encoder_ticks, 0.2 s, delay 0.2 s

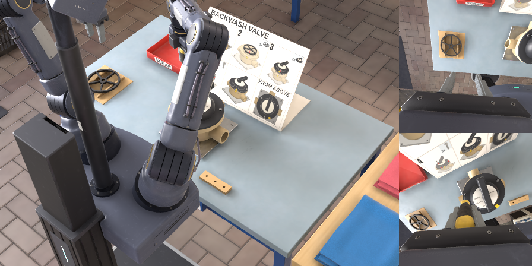R joints -30 51 18 74 -30 74 75, 455 97 253, 0 0 -100, -32 -95 0, 29. L joints 0 -4 -17 108 -22 71 -12, 326 376 308, 0 0 -100, -1 -100 0, 46. Torso joints 566. Base. Camera -645 -980 1540, 50 47 -73, 65 -76 -5
1708,2623,2255,2893,1711,2889,2898,29,2053,2000,1853,3279,1803,2854,1915,46,566,0,0,2048

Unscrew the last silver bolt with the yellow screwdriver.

1787,2646,2390,2901,1608,2922,2310,0,2053,2000,1853,3279,1803,2854,1915,46,566,0,0,2048
